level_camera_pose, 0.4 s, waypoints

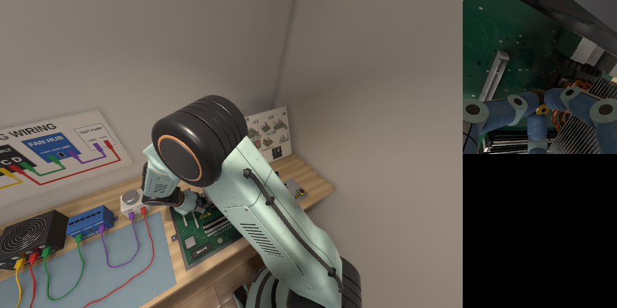R -139 644 320, 36 90 25, 82 -43 38, 8, tips 0 -10 144, 12 6 146, -12 4 145. Base. Camera 697, 0 70 71, 100 0 0
R465661330536590525582457538008t500500500i500500500m500500500 B500500500

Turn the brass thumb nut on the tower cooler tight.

R465661330540587529554452569018t500494501i505503501m495502501
